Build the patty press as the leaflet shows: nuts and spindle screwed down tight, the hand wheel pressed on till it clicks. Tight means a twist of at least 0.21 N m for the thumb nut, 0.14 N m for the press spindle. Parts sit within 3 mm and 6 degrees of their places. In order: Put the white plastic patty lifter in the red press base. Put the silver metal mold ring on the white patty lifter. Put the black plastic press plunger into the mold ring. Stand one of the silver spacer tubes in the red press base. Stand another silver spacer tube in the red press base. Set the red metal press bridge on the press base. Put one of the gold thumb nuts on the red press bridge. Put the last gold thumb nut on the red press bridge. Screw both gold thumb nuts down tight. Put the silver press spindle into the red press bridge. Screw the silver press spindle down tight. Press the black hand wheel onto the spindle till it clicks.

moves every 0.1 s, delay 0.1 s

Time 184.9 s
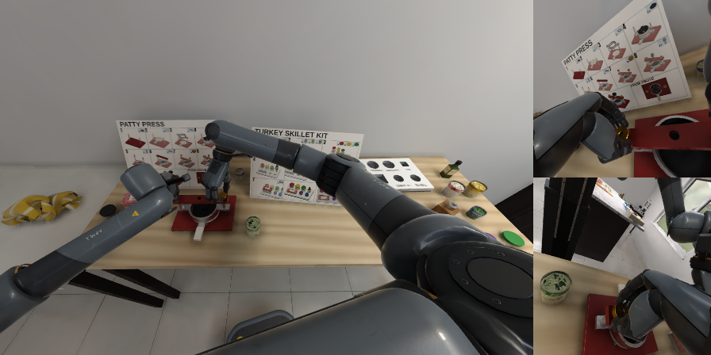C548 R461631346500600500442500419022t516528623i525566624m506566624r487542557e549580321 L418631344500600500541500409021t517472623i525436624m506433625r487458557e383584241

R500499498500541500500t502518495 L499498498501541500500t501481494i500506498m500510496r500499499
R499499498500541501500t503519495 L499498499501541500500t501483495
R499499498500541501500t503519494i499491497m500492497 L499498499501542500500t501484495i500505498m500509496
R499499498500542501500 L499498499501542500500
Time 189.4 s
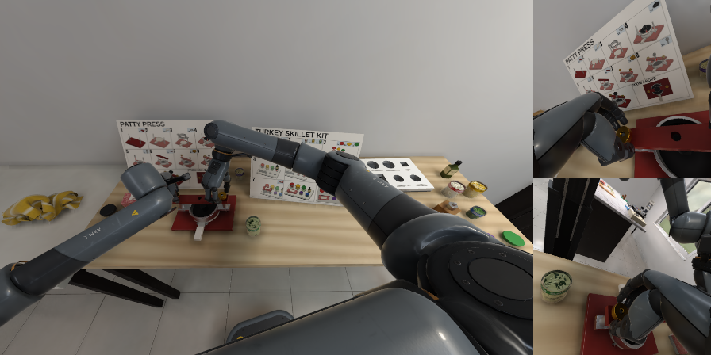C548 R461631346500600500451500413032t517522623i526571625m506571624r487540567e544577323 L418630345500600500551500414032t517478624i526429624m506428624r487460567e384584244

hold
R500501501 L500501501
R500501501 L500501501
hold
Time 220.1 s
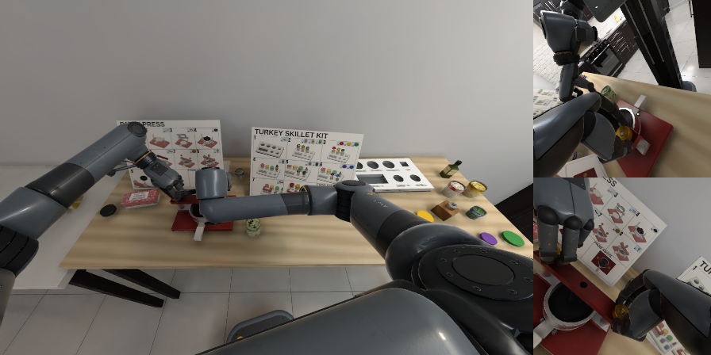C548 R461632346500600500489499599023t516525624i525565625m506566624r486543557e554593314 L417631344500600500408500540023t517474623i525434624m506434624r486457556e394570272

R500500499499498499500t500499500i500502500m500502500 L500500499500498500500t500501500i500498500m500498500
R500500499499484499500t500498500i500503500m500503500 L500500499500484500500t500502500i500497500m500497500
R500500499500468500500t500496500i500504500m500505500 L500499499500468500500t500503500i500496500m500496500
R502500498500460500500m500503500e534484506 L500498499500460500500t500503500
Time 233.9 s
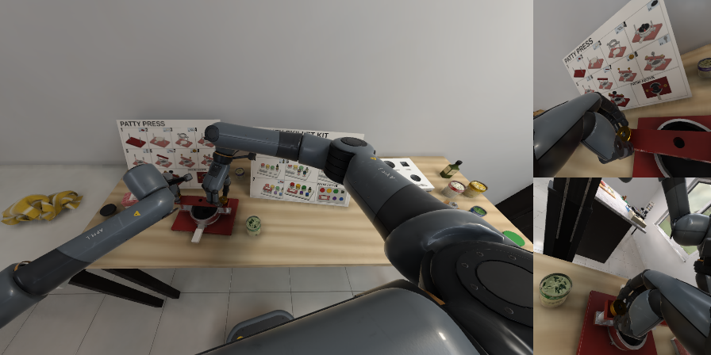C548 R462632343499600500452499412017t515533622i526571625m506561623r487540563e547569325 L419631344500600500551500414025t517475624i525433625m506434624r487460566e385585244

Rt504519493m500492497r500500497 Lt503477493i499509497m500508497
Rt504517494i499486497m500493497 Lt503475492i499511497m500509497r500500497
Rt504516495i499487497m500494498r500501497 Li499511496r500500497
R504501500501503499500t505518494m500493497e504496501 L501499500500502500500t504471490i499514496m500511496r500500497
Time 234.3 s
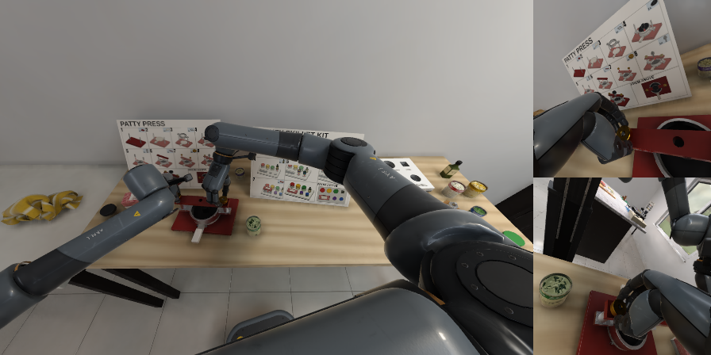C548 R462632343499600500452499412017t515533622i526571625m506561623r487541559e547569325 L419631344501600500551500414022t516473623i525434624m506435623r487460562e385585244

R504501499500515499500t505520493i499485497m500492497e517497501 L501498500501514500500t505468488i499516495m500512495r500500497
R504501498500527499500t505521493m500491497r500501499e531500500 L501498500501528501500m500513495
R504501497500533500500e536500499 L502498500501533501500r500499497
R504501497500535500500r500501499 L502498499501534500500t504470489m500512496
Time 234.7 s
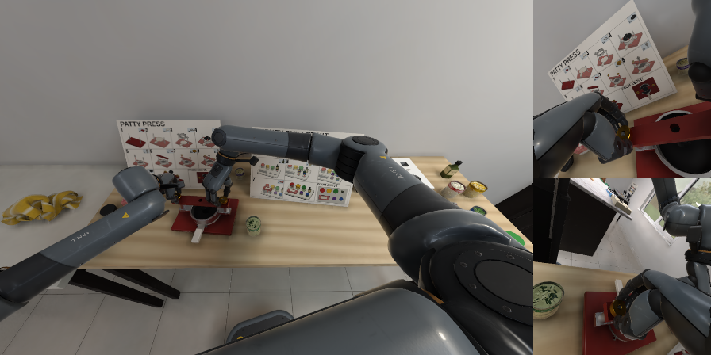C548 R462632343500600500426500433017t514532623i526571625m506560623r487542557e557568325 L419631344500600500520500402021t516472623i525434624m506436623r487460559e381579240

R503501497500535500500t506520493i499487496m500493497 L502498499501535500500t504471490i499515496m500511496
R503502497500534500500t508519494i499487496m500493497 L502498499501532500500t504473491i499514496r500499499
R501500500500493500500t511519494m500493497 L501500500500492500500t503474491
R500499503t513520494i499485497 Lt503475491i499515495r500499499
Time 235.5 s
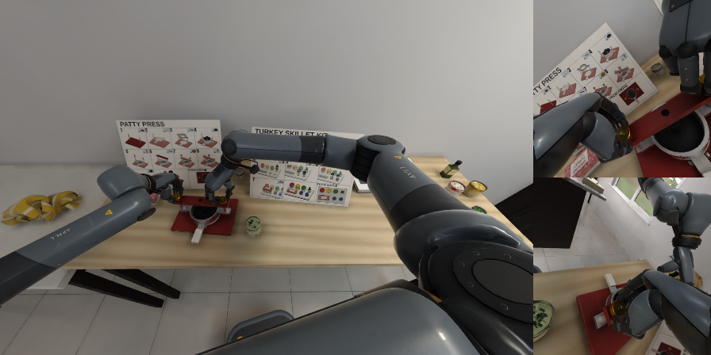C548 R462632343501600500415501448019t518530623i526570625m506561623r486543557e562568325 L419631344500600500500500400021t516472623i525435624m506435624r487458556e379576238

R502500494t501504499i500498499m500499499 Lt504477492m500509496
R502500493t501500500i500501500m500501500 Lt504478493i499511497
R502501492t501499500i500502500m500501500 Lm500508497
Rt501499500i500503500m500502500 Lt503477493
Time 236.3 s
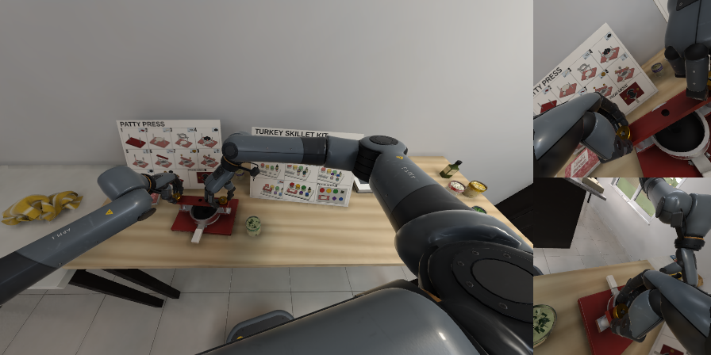C548 R463632341501600500414501448028t518525623i526573625m506567623r486543557e563568325 L419631344500600500500500400021t517472623i525434625m506435624r486457556e379576238

Ri500498500
R501499499
hold
Rt500501500
hold
Rm500498500
hold
Rt498498500i499494499m500502501r500498510
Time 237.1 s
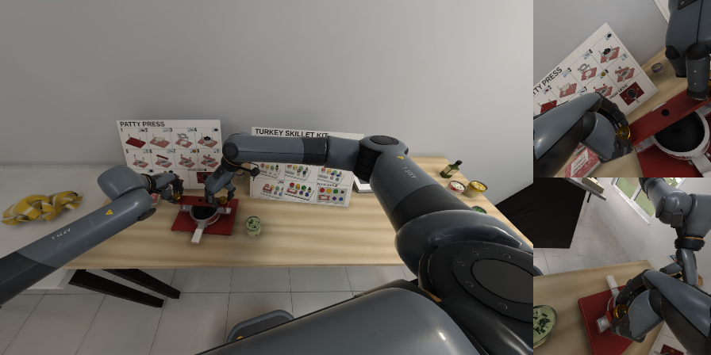C548 R463632341501600500414501449027t519525623i526571625m506567624r486543557e563568325 L419631344500600500500500400021t517472623i525434625m506435624r486457556e379576238

hold
Ri499494500
Ri500496500
Ri500496500m500501500 Lt503479493
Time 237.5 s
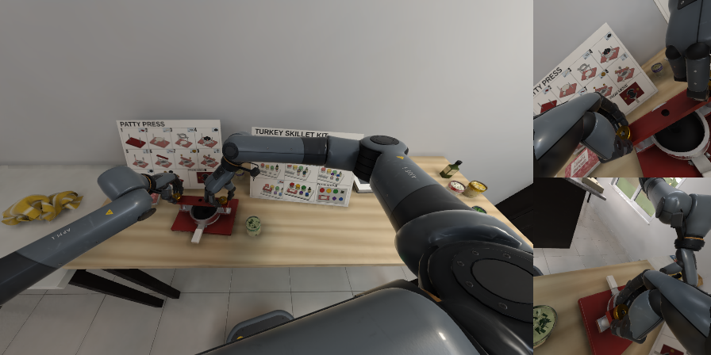C548 R463632341501600500414501449027t517524623i525565625m506569624r487541566e563568325 L419631344500600500500500400021t516472623i525434625m506435624r486457556e379576238

Rt500506499i500498499m500497499
Rt502519495i499492497m500491497r500500498
Rt503529490i499487495m500486495r500500497
Rt502522493i499489496m500490496
R500499500500503500500t502520495m500490497r500500497 L500499499500503500500t504471489i499515495m500513494
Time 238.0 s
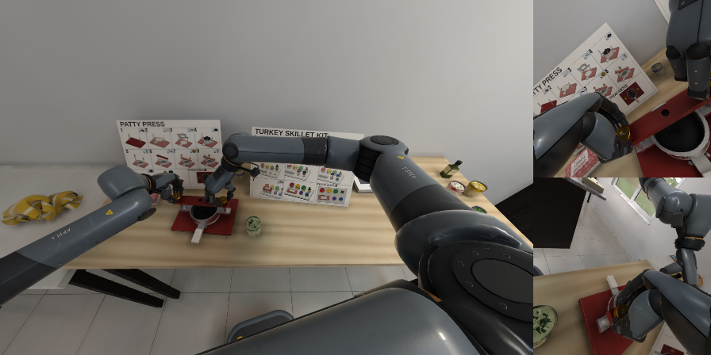C548 R463632341501600500414501449020t517528622i525563624m506566623r487541564e563568325 L419631344500600500500500400021t516472623i525434625m506435624r486457556e379576238

R500499500500508500500i499490497r500500497 L500499499500508500500t504470488i499516494m500514493
R500499501500511501500t502520494 L501499500500512500500t504470488i499517494
R500499501500512501500r500500497 L501499500500513500500m500514494
R500499501500512500500t502521493i499489497m500489496 L501498499500513500500t504469488
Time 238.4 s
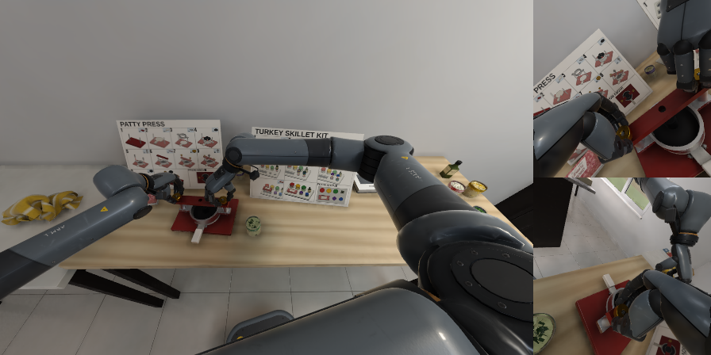C548 R463632341500600500408500462020t517528623i525563624m506566624r487541561e567568324 L419632344500600499485499401020t517472623i525434624m506435624r486457556e378574238

R500499501500512500500t502524491i499487496m500488495r500501497 L500498499501513500500
R500499501501510500500t503527490i499485495m500486494 L500498499501513500500
Rt503529489m500485494r500501498 L501498499500513500500t503470489
Ri499485494r500501498 L501498500500513500500
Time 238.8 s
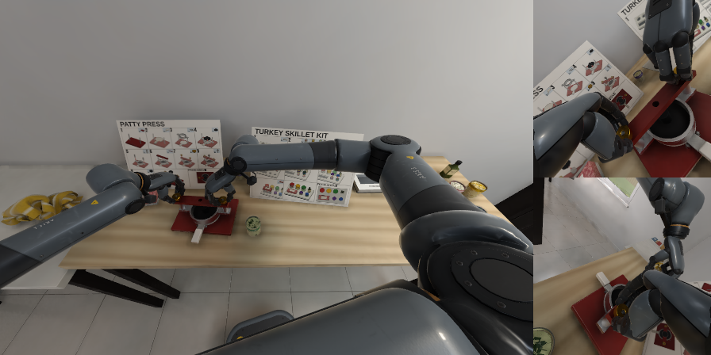C548 R463632341501600500403501474020t517528623i525563624m506566624r487542558e569567324 L419631343500600500468500405020t517471623i525434625m506435624r486457556e377571238

L501498500500514500500
L501498499500513500500t503472489i499516495
L501498499500513500500
L501498499500510500500t503473490m500514494
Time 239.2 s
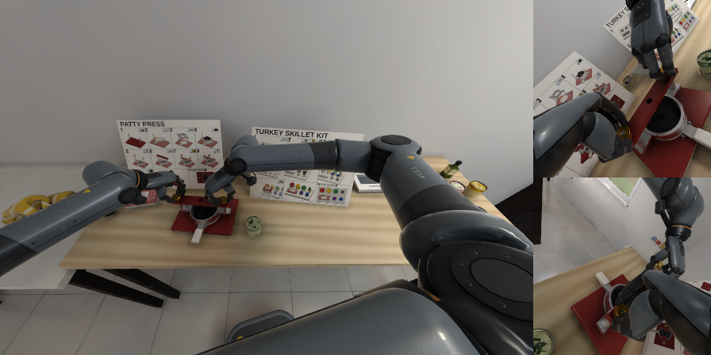C548 R463632341501600500403501474019t517528623i525562624m506566624r486542556e569567324 L419632343500600500449500414020t517471623i525434625m506435624r486457556e377569240

L501498499500505500500
Rt502528489i499486495m500486494
hold
hold
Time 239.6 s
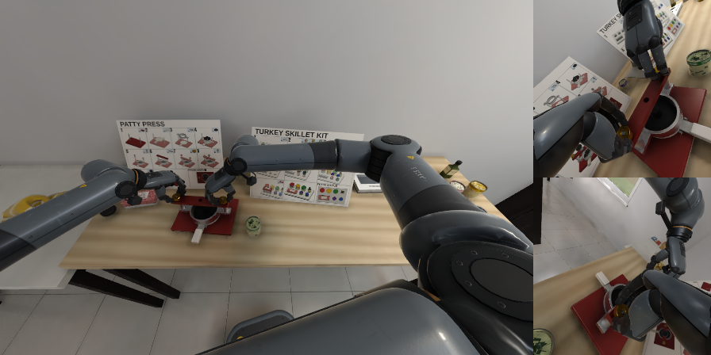C548 R463632341501600500403501474019t517528623i525562624m506566624r486542556e569567324 L419631343500600500443500418020t517471623i525434625m506435624r486457556e377568241

R501500499500500500500
hold
R500499500
hold
Rt502517495i499492498m500491497
R500499502t500503500i500499500m500498500
R500499503t500499500i500501500m500501500
Rt500499500i500501500m500502500
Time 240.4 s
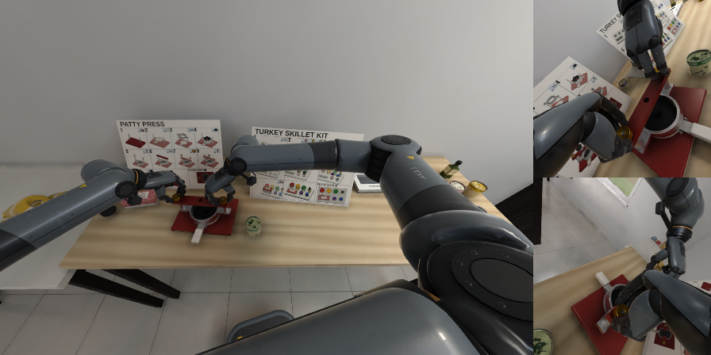C548 R463632341501600500403501474021t517527623i525563624m506566624r486542556e569567324 L419631343500600500443500418020t517471623i525434625m506435624r486457556e377568241

Rt499499499i500501499m500502499
R500500502t499498500i500502500m500502500
Rm500502500
Rm500500501
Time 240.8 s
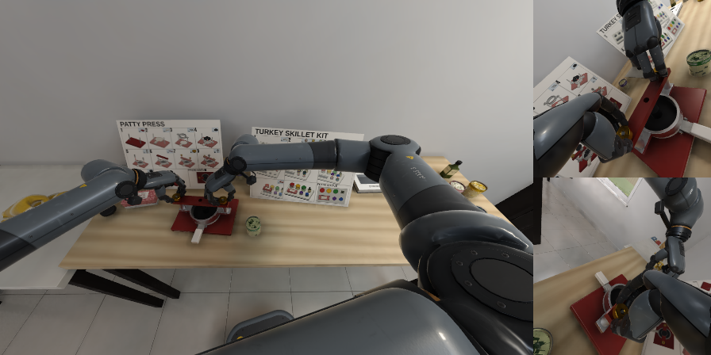C548 R462632342501600500403501474027t517524623i525566624m506569624r486542556e568567324 L419631343500600500443500418020t517471623i525434625m506435624r486457556e378568241

Rt500500499i500500499m500499500 L501498499
hold
Lt502474490
R502500498
Rt500500501i500502500r500498510
Rt501504500i500500501m500498499r500498509
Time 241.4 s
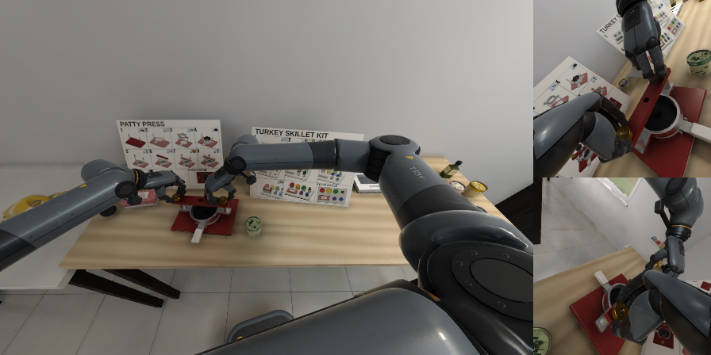C548 R463632342501600500403501474028t517524622i525568624m506569624r486542556e569567324 L419631343500600499443500418020t517471623i525434625m506435624r486457556e378568241

Rt501508499i500497500m500497499r500499504
Rt500499501i500501501m500502501r500500503
Rt500497501i500499500m500502501
Rt500507499i500497499m500497499r500500502
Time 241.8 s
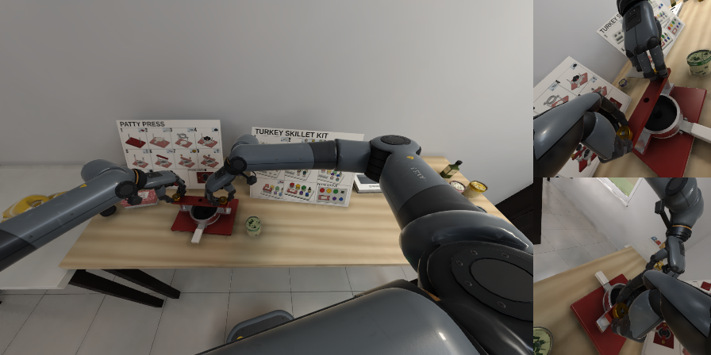C548 R463632342501600500403501474028t517524623i525568625m506569625r487540565e569567324 L419631343500600499444500417020t517472623i525434625m506435624r486457556e377568241

Rt502521494i499490497m500490496r500500498
Rt503528490i499486496m500487495r500500497
Rt503525491r500500497
Ri499487497m500488496r500500497
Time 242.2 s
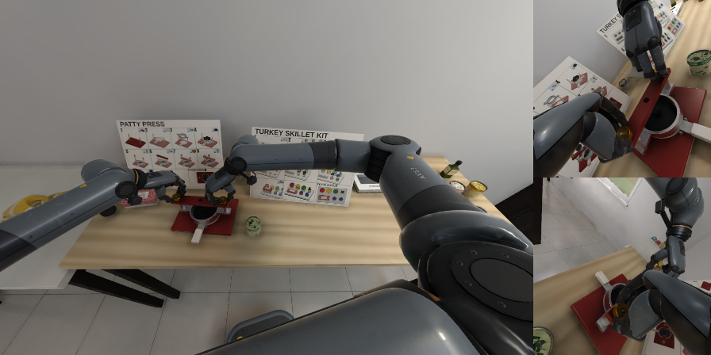C548 R463632341501600500403501474021t517529623i525566624m506567623r487540563e569567324 L419631343500600499444500417020t517472623i525434625m506435624r486457556e377568241

Rt502520494i499489497m500490497r500500497
Rr500500497
R500499500i499490497r500500497
hold
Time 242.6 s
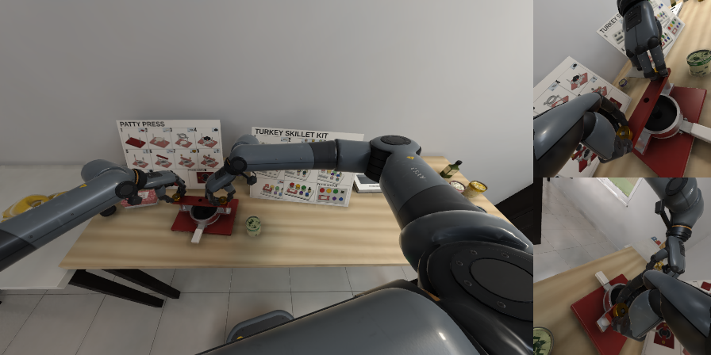C548 R463632341501600500403501474021t517528623i525566624m506567624r487540560e569567324 L419631343500600499444500417020t517472623i525434625m506435624r486457556e377568241

R500499500500505501500t502522493i499489497m500489496r500501498 L501498499501505500500
R500499499500510501500t502525491i499487496m500488495 L501498499501510501500
R500499499500512500500t503529489i499486496m500487495r500501499 L500498499500512501500
R500499500500513500500t503530488i499485495m500486494r500501499 L500498499500513500500
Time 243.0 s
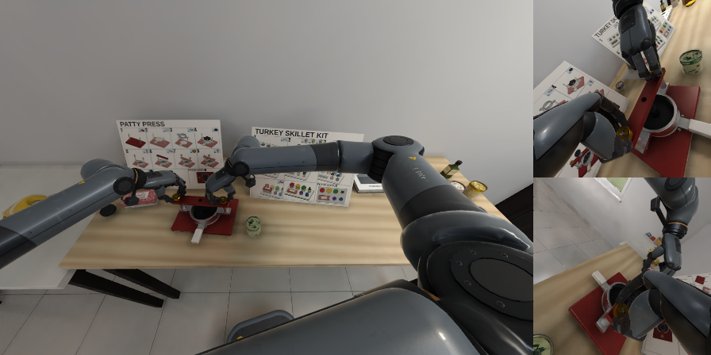C548 R463632341500600500401500484021t517528623i525565624m506566624r487541558e570567323 L419631343499600500436500423020t517472623i525434625m506435624r486457556e378568241

R500499500501513500500r500501499 L500498499500513500500
R500499500501513500500r500501499 L500498499500513500500
R500499500500514500500 L500499499500513500500
R500499500500514500500 L500499499500513500500
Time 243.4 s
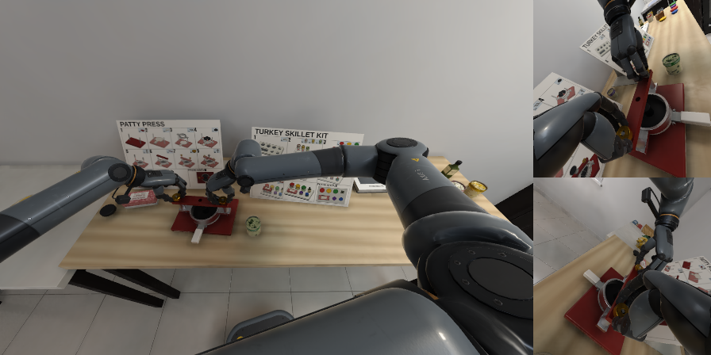C548 R463632341501600500400501504021t516529623i525565624m506566624r486543556e573568323 L419631343500600500422500438020t517471623i525434625m506435624r486457556e379569245

R500499500500513500500 L500499499500513500500
R500499500501513500500 L500499499500513501500
R500499500501513500500 L500499499500513501500
R500499500500512500500 L500499499500513500500
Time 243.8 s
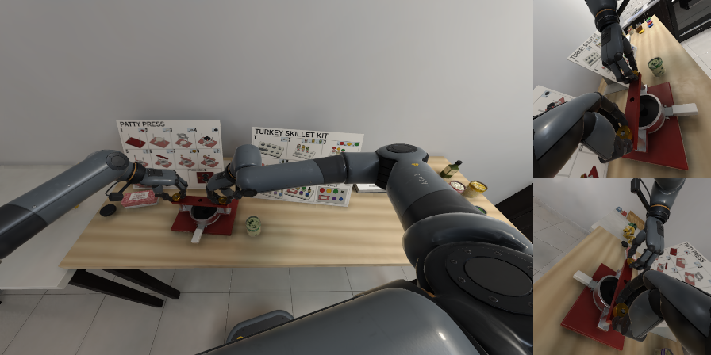C548 R463632341501600500403501524021t516529623i525565624m506567624r486543556e574571321 L419631343500600500411500455020t517471623i525434625m506435624r486457556e380570248

R500499501500508501500 L500499499500509500500
hold
hold
R500499500500506499500 L500499499500505500500
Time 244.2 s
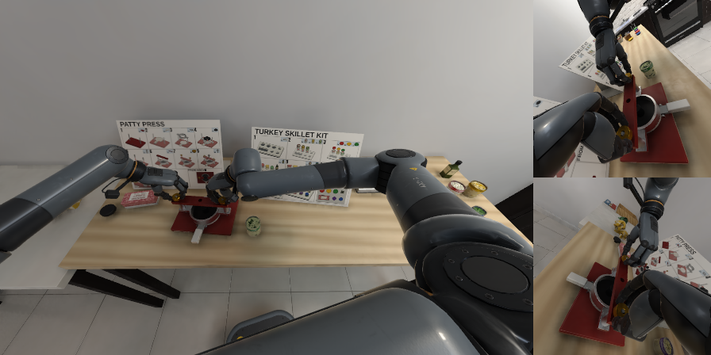C548 R462632341500600500406500533021t516529623i525565624m506566624r486543556e574574320 L418631343500600500407500464020t517472623i525434625m506435624r486457556e382571251

R500499501500511499500e499504499 L500499499500511500500
R501499501500513500500t504527490i499487496m500487495 L500499499500513500500
R501499500501513500500t505528489 L500499499500513501500
R501499500501513500500t505529488i499485495m500486494 L500499498500513501500
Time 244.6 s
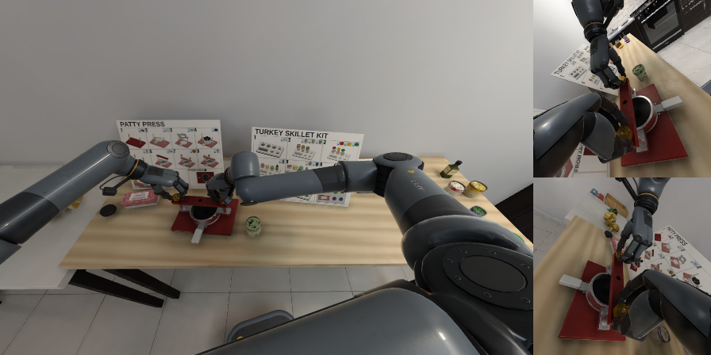C548 R462632341500600500413500550021t516529623i525565624m506567624r486543556e574577319 L418631344500600500402500481020t517471623i525434625m506435624r486457556e384572256

R501499500500513500500 L500499498500513500500
R501499501500513500500 L500499499500513500500
R500499501500513500500 L500499499500513501500
R501498501500513500500 L500500499500513501500e506496512
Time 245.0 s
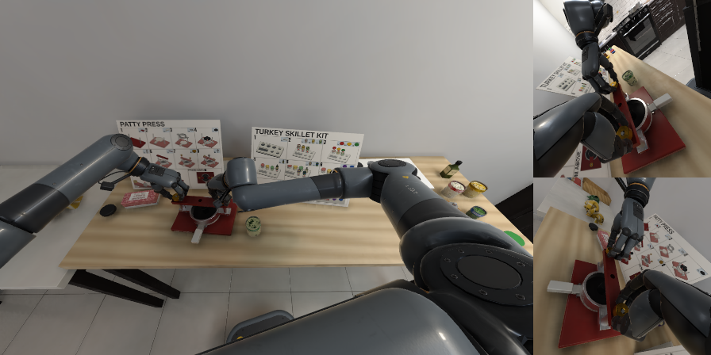C548 R462632341500600500423500564020t517529623i525565624m506566624r486543556e573580319 L418631344500600501400500498020t517471623i525434625m506435624r486457556e386573259

R501498501500514500500 L500500499500513501500
R501499501500514499500e492503501 L500500498500514500500
R501499501501512499500 L500500498499513500500t499473490m500514493
R501498501501507499500 L500500498499508501500
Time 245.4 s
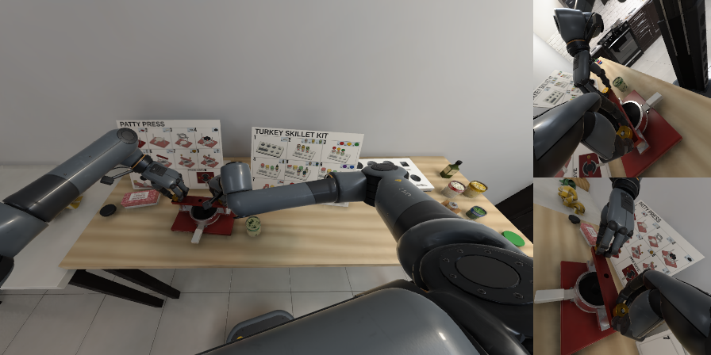C548 R462632341500600499438501578021t517529623i525565624m506566624r486543556e570582318 L418631344500600501402500518020t519471623i525434625m506436624r486457556e389572264

R501498500500503500500
hold
hold
R501499501500505499500 L499500498500505500500
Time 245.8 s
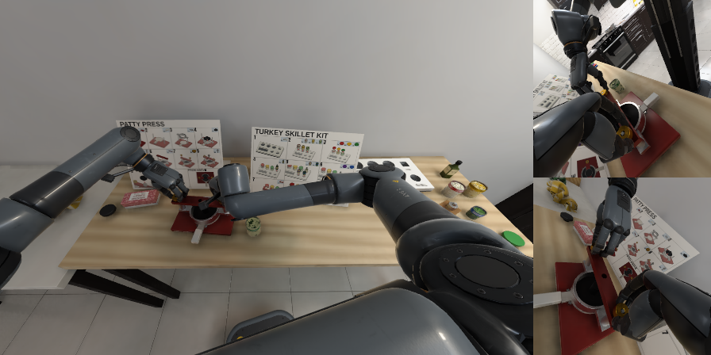C548 R462632341499600499441500581021t517529623i525565624m506566624r486543556e569583318 L418631344500600500403500522020t519472623i525434625m506436623r486457556e390571266

R501499501500510499500 L499500498500510500500
R501498501500512500500 L499500498500512500500
R501499501500512500500 L500500499500511501500
R501499501501513499500 L500500499500507501500
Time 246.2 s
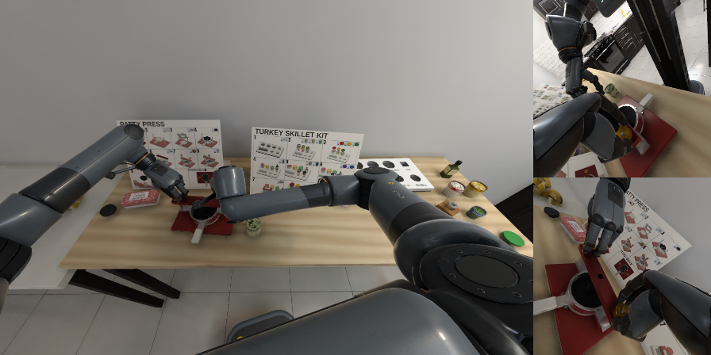C548 R462632341499600499453501588021t517528623i525565624m506566624r486543556e566585318 L418631344500600500406500535020t517471623i525435624m506435623r486457556e392572269

R501498501501512499500
R501499501500507499500
hold
R502498501500501500500
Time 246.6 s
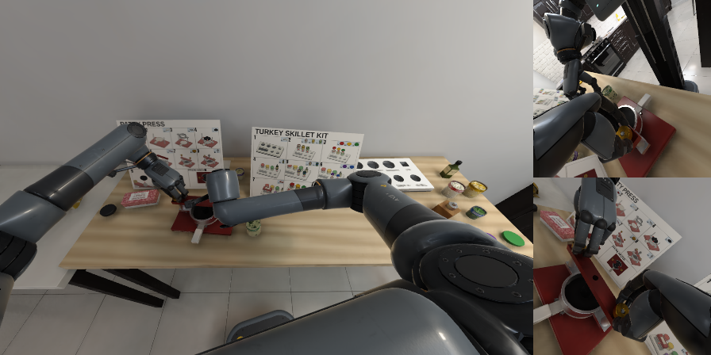C548 R462632341500600500465500594020t515528623i525565624m506566624r486543556e563587317 L418631344500600500408500539020t517472623i525435624m506435623r486457556e393571270

hold
L500500498500501500500
R501499501500505499500 L500500498500506500500
R501499501500510499500 L500500498500511500500
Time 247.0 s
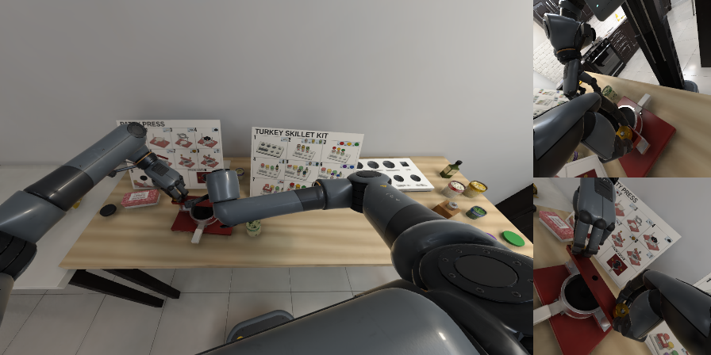C548 R462632341500600500467500594020t515528623i525565624m506566624r486543556e563587317 L418631344500600500408500540020t517472623i525435624m506435623r486457556e393571270

R501499501500511500500 L500500498500513501500
R502499501500512500500 L499500498500513501500
R502499501500512499500t508530488i499486495e489501501 L499501498500509501500t497472490
R502499501500511499500
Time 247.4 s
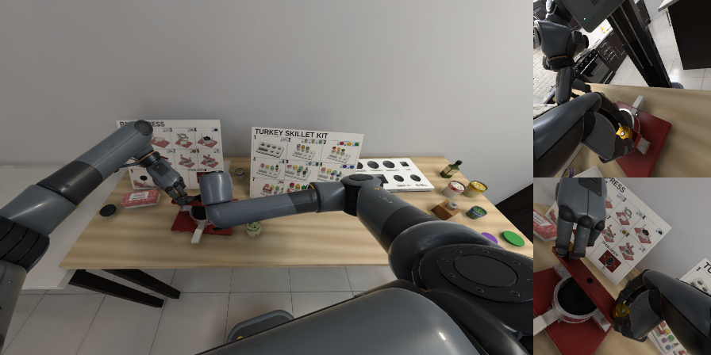C548 R462632341499600499483500599020t515528623i525564624m506566623r486543556e559590316 L418631344500600501416500555020t519472623i525435624m506436623r486457556e396571274

R501499501500507499500
hold
hold
R500500500500500500500 L500500500500500500500
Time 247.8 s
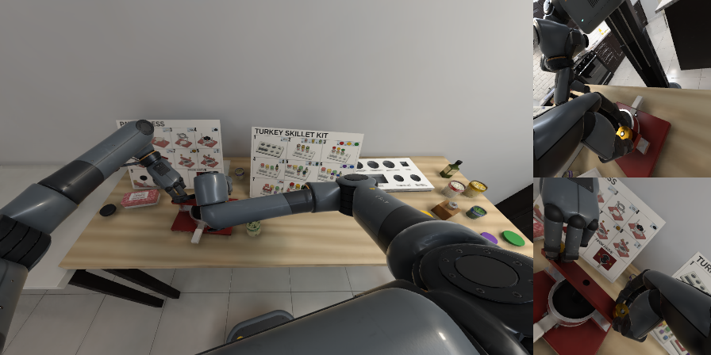C548 R462632342500600500491500600020t516528623i525564624m506565623r486543556e556590317 L418631344500600501417499556020t517472624i525435624m506436623r486457556e397571274

hold
hold
hold
R500500500500500500500 L500500500500500500500
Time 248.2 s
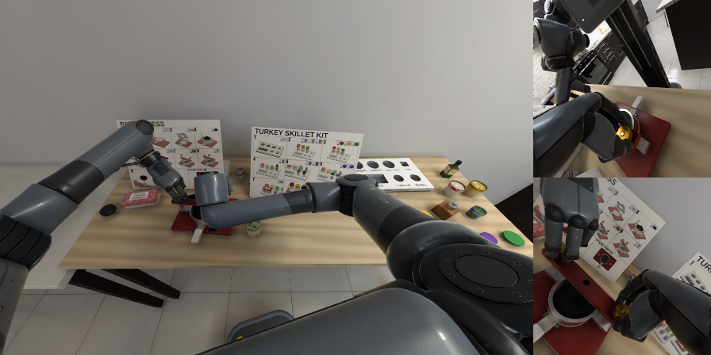C548 R462632342499600500491500600020t516528623i525564624m506566623r486543556e556590317 L418631344500600501417500555020t517472624i525435624m506436623r486457556e397571274

hold
hold
hold
Rt507529489i499487495m500488495 Lt499473490i499514495m500513494
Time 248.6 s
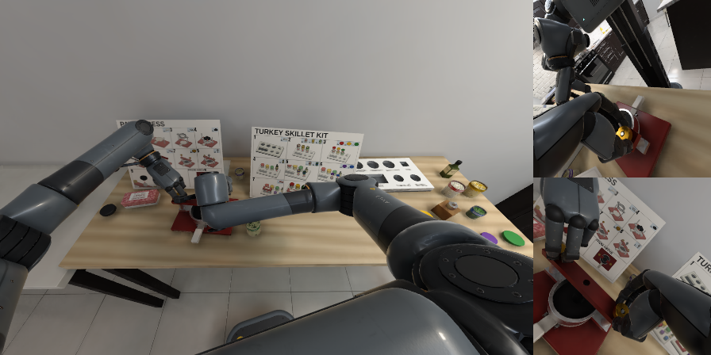C548 R462632342499600500491500600020t516528623i525564624m506566623r486543556e556590317 L418631344500600501416500555020t516472624i525435624m506436623r486457556e397571274

R501499500t504514496i499494498m500494498 L500500499500502500500t499487496i500507498m500506497
R501499501500501499500t499500500i500500501m500499500 L499500499500503500500t501500500i500499500m500501500
R501499501t499499500i500501500m500501500 Lt500501500m500499500
R501499500500497500500t500499500i500501500m500502500 L499500499500498500500t500501500i500498500m500499500
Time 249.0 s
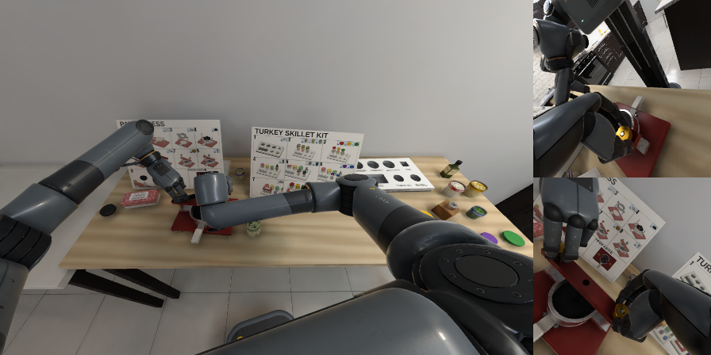C548 R462632342500600500491500600024t516525623i525566625m506566624r486543556e556590316 L418631344500600501418500557023t517474624i525433625m506434623r486457556e397571274

R501499499500481500500t500499500i500502500m500503500 L499500499500482500500t499502500i500498500m500498500
R501500499500464500500t500498500i500503500m500504500 L500500499499466500500t499503500i500497500m500497500
R501500498500456500500t500498499i500503500e535479505 L500500498499459500500t500505500i500496500m500495500r500502504
R501500498500453500500m500501500 L500499499500458499500t500503500m500494501r500501505
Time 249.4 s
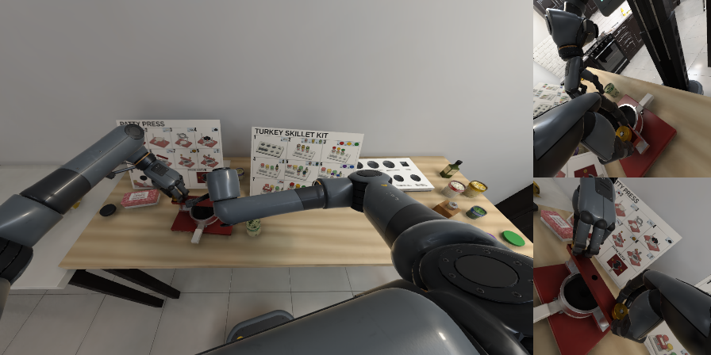C548 R462632342501600500449500586029t516523623i526569624m506570624r486543556e567584318 L418631343499600500402499518030t516477624i526430625m506430623r486457557e390573265

R500499499500453500500t500498500r500500501 L500498500500458499500m500497501r500501505e477497463
R500499499499454500500i500501500r500499505 L500499500500457499500m500500501r500501505
R501500500499455500500t501499501i500501500m500501501 L501499500500458499500r500501505
R501500500499456501500i500501500r500499505 L501500500500459499500r500501504
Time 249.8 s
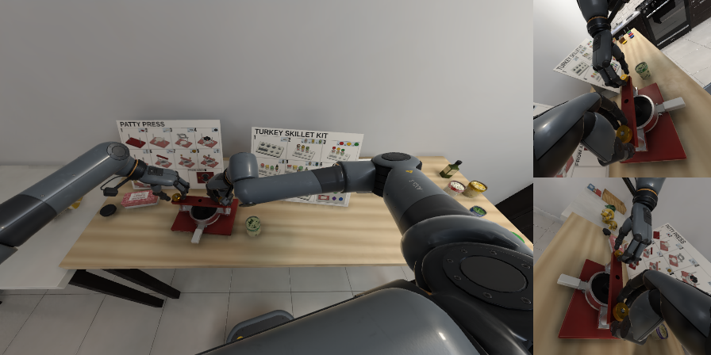C548 R463632342502600500409502541032t516522623i526570624m506570624r487542559e573576320 L418631343499600499407498463034t517479624i526428625m506428625r487459563e382572253

R501500501499457501500r500499504 L501500500501460499500
R501500501499458500500i500501500 L501500500501461499500t500499500
R500500499499470501500r500499502 L501500500500461499500
R499500498499487501500 L502500500500460499500
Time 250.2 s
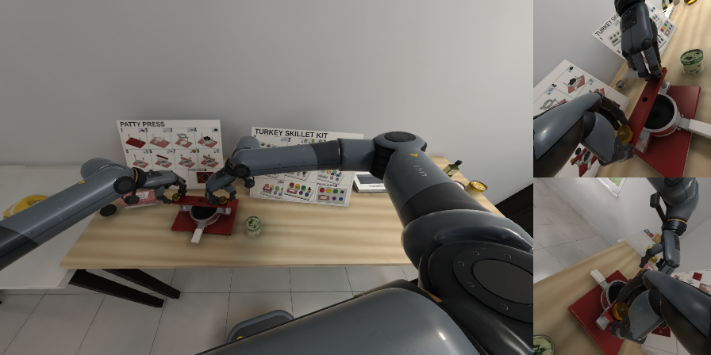C548 R463632342501600500402501480033t517521623i526571624m506571625r487541564e570565324 L418631343499600499445498417033t517478624i526428625m506428625r487460566e378569242

Rr500500501 L502499500501471499500
R500499500r500500501 L502499500501488499500
Rr500500501 L501500500501497500500
Rr500500501
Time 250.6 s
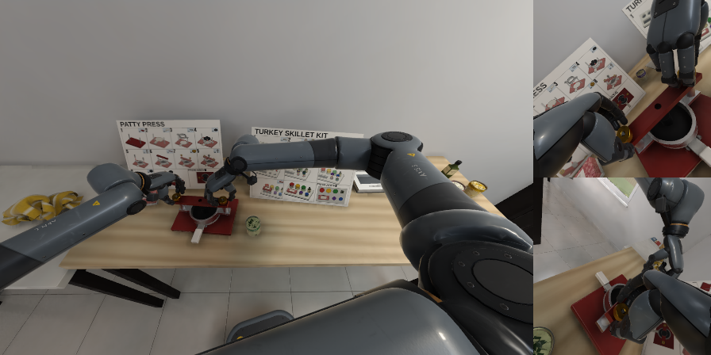C548 R463631342500600500403500474033t517521623i526571624m506571625r487540565e568565325 L419631344500600500476500403033t517478624i526428625m506428625r487460566e377572238

Rr500500501 L500500500
Rr500500501
hold
L500500500
R500500500 L499501500
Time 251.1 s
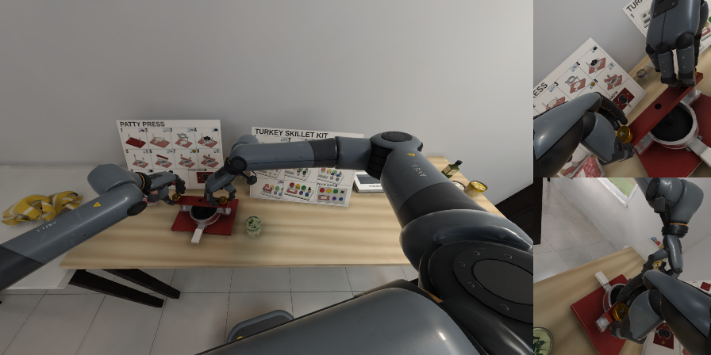C548 R463632342500600500403500474033t517521623i526571624m506571625r487540566e568565324 L419631344500600500476500403033t517478624i526428625m506428625r487460566e378572238

hold
hold
hold
Rt500501500m500499500 Lt500499500i500501500m500501500
